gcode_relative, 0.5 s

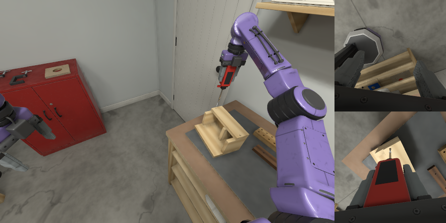R 608 -447 338, 1 0 -100, -27 -96 0, 46. L 422 281 321, 0 0 -100, 93 -37 0, 88. Base. Head -15 43. Camera 131 -23 655, 70 -19 -68, -27 -96 0

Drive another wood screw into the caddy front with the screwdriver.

T1 G91 G1 X0.9 Y-0.4 Z-10.0 A0.2 B0.5 C0.0 S36.4
